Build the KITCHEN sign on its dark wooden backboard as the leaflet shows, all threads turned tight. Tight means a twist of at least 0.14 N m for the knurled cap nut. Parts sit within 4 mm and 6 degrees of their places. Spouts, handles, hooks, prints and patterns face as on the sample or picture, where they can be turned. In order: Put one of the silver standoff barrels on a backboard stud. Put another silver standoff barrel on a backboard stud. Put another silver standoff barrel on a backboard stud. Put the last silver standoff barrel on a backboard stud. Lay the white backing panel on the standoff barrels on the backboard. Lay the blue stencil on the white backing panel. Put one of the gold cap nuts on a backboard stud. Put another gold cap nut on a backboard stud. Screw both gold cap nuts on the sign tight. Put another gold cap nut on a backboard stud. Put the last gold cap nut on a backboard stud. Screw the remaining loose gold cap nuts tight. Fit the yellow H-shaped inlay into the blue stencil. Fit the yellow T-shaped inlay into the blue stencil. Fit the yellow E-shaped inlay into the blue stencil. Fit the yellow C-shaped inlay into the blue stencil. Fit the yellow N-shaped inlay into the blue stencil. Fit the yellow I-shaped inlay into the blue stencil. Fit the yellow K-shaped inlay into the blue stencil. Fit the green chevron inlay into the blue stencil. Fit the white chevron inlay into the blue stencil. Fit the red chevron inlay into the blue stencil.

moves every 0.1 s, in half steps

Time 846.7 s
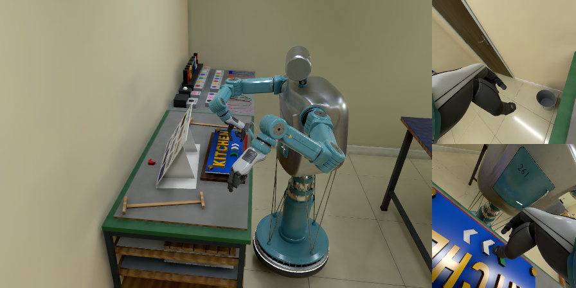C530 R534718635500600500599500484022t515521624i515572625m506543574e531671701 L518667470484598513563500578024t515480624i515425626m506457574e601658500

B489517480
B488521475
B486525471
B483530466
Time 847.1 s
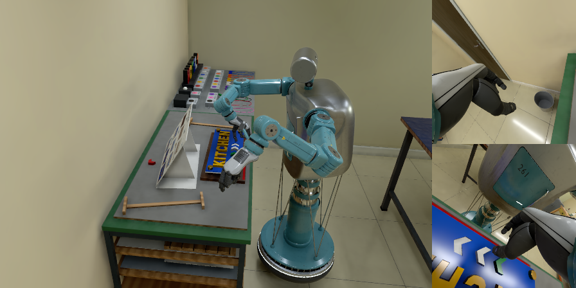C530 R540718634500600500597500477022t515521624i515572625m506543574e542671699 L511667470485598514569500572024t515480624i515425626m506457574e597658494

B481533462
B479536458
B478539455
B476543451
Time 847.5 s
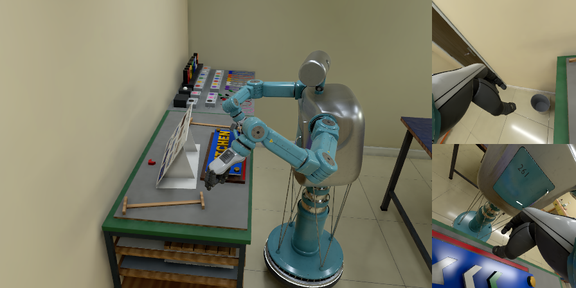C530 R550718629500600500593500464022t515521624i515572625m506543574e560671694 L500666471487598516578500562024t515480624i515425626m506457574e589658484

B475546447
B473549444
B472552441
B471554438
